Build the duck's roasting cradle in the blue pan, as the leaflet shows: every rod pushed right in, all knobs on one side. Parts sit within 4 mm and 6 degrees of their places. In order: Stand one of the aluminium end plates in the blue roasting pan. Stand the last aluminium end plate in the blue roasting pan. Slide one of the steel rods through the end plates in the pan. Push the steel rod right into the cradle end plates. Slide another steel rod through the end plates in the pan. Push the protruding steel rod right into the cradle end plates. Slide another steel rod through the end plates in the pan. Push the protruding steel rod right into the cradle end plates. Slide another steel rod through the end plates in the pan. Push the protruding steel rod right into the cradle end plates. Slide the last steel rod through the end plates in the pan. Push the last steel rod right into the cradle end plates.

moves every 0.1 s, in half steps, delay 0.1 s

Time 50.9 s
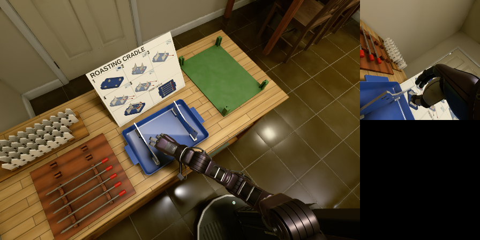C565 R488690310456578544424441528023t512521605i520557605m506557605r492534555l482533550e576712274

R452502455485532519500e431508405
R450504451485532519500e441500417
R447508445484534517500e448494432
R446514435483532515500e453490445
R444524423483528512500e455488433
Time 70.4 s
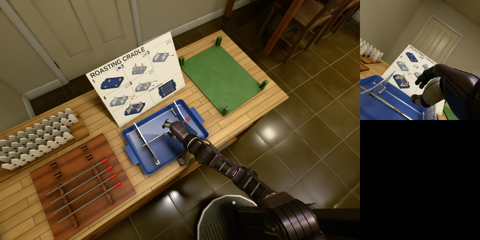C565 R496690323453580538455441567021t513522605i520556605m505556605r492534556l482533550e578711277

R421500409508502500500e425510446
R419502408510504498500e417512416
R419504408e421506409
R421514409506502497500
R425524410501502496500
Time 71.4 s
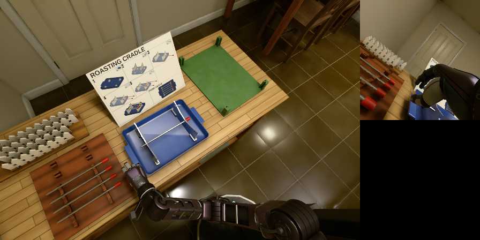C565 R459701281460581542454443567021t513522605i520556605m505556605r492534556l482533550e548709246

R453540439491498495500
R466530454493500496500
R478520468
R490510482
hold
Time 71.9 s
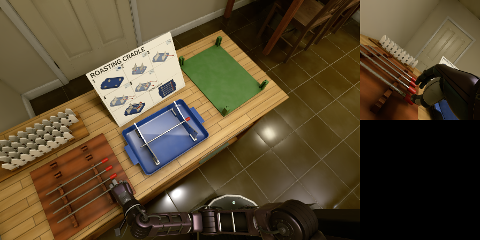C565 R450710270463585537452448570021t513522605i520556605m505556605r492534556l482533550e543706240

hold
hold
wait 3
R504500501
hold
hold
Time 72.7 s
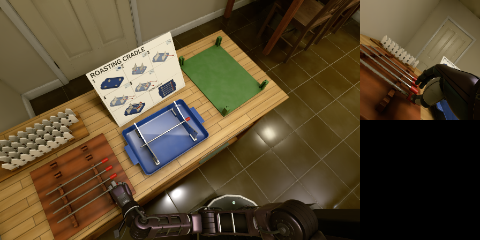C565 R450710269462585537452448570021t513522605i520556605m505556605r492534556l482533550e543706240

hold
R496512504499500499500
R489526509
R482536513
R481538512499498501500e491494524
R485532510e492494529
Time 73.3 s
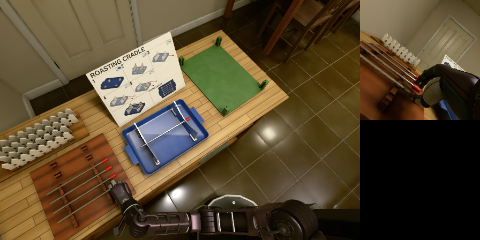C565 R447715271463586536451449571021t513522605i520556605m505556605r492534556l482533550e542705242

R489526509e492496526
R495514506500500500500e495496514
Re496498507
R501498499
hold
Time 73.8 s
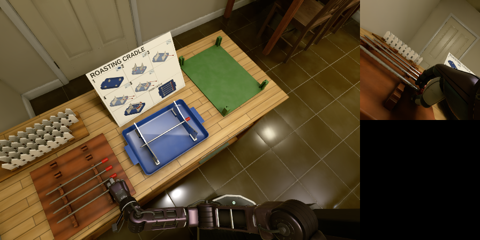C565 R445720273463586536451449571021t513522605i520556605m505556605r492534556l482533550e541704246

hold
Rt500505500i500495500m500496501
hold
Rt500506500i500494500m500496500
Rt500505500i500494500m500494500
Rt500505500i500494500m500494500
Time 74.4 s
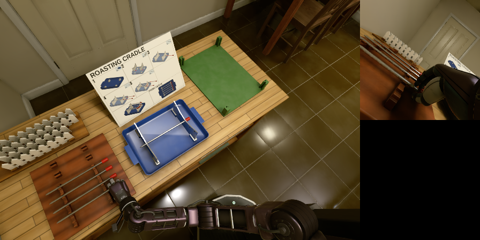C565 R445720273463586536451449571012t513527605i520551606m505552605r492534556l482533550e541704246

Rt500505500i500494500
Rt500500499i500494499m500501499
Rt500507498i499497499m500496498
Rt502519492i498493496m500490495r500500498l500500498
Rt503530486i497488494m499485493l501500498
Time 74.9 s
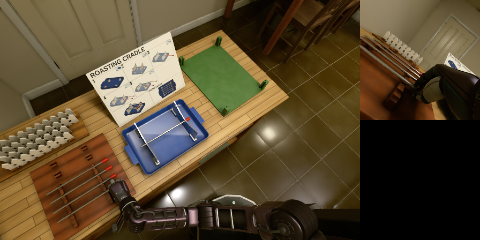C565 R445720273463586535451449571004t513530604i520545605m505548605r492534556l482533550e541704246

R501486499i497488494r500500497
R501470499t502514493i498492496m500494497l501501498
R509448505t502512494i497490496m501496498r500500498
R519426515t503516491i497488494m501495497r500500498l500500498
R539418531502502504500t503519489i496487494m500493496r500500498l500500498
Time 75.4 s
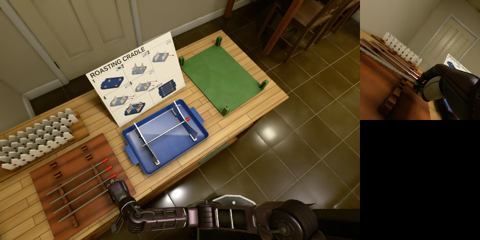C565 R446714274463586536451449571000t513540601i521543604m504540602r492534552l483534547e541704246

R558422549t504522486i495487493m500492495r500500498e526518511
R574430564503502506500t504523485i495487493m500491494r500500498l500500498e534522516
R580434570503502506500i496485492r500500498e536520523
R582442574r500501498l500501498e535518519
R582450580500502503500r500501498e532516519
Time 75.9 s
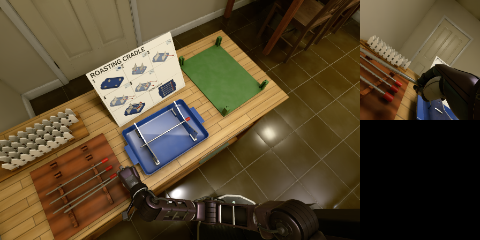C565 R460696287460584537453446570000t513542601i520542604m505540602r492534549l482533544e548708250

R580466584t504523486i495486493m499491495e527514512
R582480591r500501498l500501499e531512529
R579492594499502499500e543510557
R579496597496502499500t504524485i495485492m499490494e551506578
R578496595494502497500i495484492e552500576
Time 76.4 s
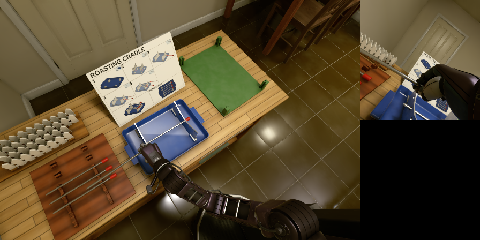C565 R479691308460584537454447571000t514542601i520542604m505539602r492536547l482535543e557711260

R581496595
R579496594497502497500
R578498595496502499500
R576498594494502497500
R578498595
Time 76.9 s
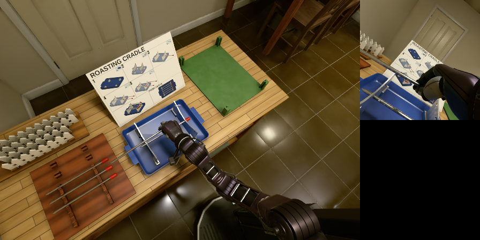C565 R498691331462586533454451574000t513542601i520542605m505539602r492536547l482535542e569710275

R578498595497500497500t504525484
R576498594497500497500
R578498592494502497500
R579498591
R583502587496502499500
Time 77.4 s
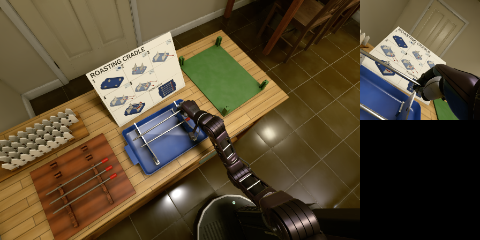C565 R517691354464588530453455576000t513542601i520542605m505539602r492536547l482535542e581705287

R589506581493502499500m499491495
R594512575493504499500
R597514569492506500500
R598516568492506500500m499490494
R598518568492504500500
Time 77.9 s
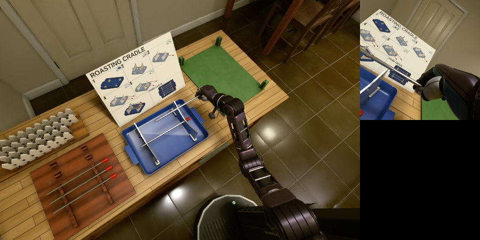C565 R537693372465590526454459579000t514541601i520542605m505539602r492536547l482535542e590700293

R600518566492504500500
R600516566492506500500
R597520564492506500500
R591532561493504499500
R569546546494504500500
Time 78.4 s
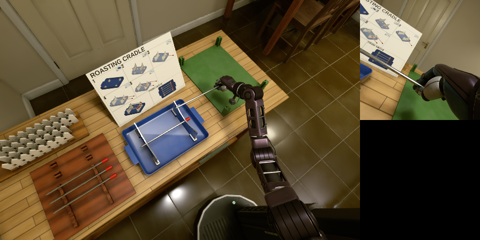C565 R563699390465592520457466584000t513542601i520542605m504539602r492536547l482535542e601690302

R538562524
R509560505
R497550494m500491495
R494528492
R496512493
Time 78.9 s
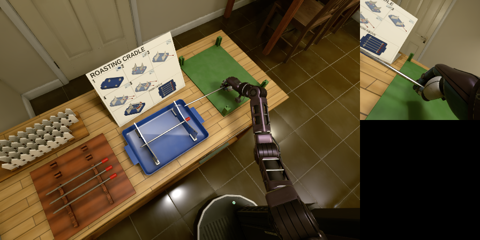C565 R570712394465592518458467585000t513542601i520542605m504539602r492536547l482535542e600690302

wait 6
R497496497
hold
hold
R498498496
hold
hold
R494500492500496500500
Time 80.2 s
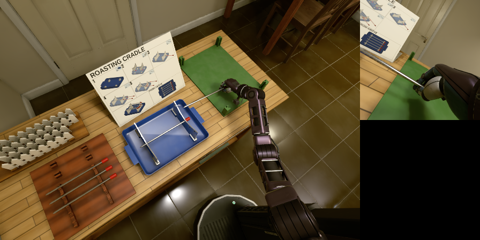C565 R569712394465592518459467585000t513542601i520542605m504539602r492536547l482535542e600690301

R487500488501494499500
R483502484501492499500
R481502482501492499500
R485502486501494499500
R490498490
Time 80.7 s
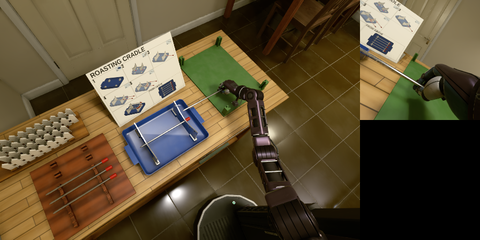C565 R566713391466592517454467582000t513542601i520542605m504539602r492536547l482535542e600692300

hold
hold
R498498496
hold
Rm500492495
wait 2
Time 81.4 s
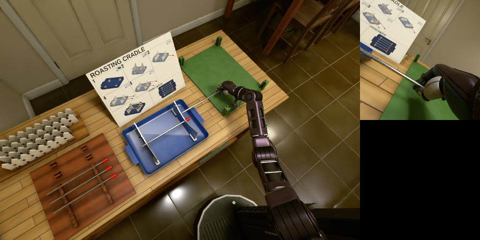C565 R565713391466592518453467582000t513542601i520542605m504539602r492536547l482535542e600692300

R499498499m499491495
R497498497
R493498496501500499500m499491494
R488498492m499490494
R483498486
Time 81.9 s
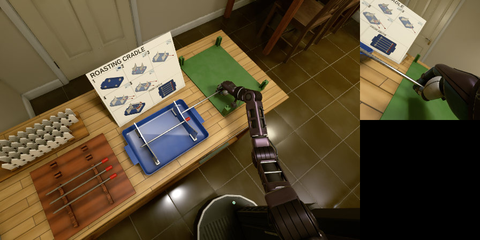C565 R564714390467593518453467582000t513542601i520542605m505539602r492536547l482535542e599693299

R480496484m499491494
R484496485
hold
hold
hold
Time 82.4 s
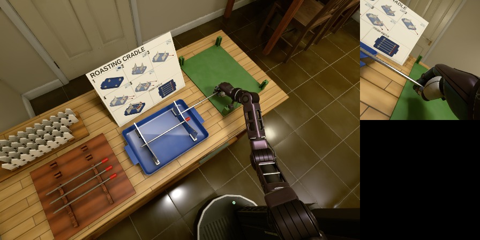C565 R561713388467593518453467582000t513542601i520542605m505539602r492536547l482535542e599694298

R480498484
R458498469
R431498451e467534471
R415498439e456538465
R405498432
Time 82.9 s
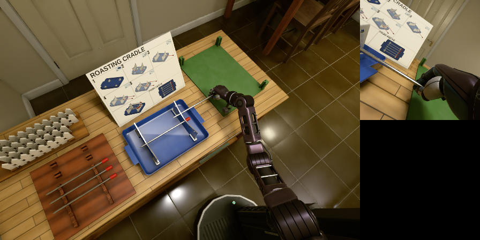C565 R550713381467593518453467582000t513542601i520542605m505539602r492536547l482535542e593700293

R403498431
R403498431
R406498434
R420498444
R439498457
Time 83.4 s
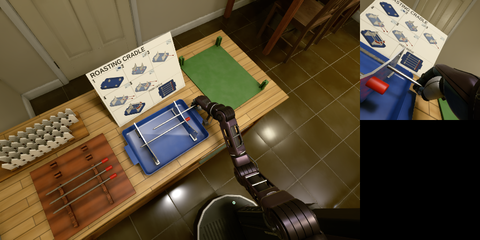C565 R530713367467593518453467582000t513542601i520542605m505539602r492536547l482535542e585706286

R461498471
R478498482
R491498492
hold
hold
